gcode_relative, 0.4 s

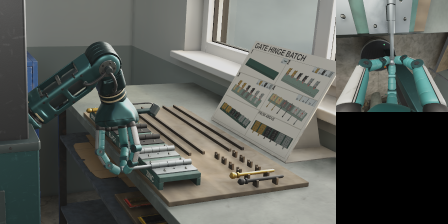R 19 -323 52, -30 -4 -95, -83 50 25, 9, tips 0 -13 151, 11 6 151, -11 6 151. Base. Camera -1002 5 476, 89 -37 -26, -38 -93 5

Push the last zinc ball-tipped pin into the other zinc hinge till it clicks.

G91 G1 X-0.4 Y-20.6 Z0.0 A0.0 B-10.2 C0.0 S28.1
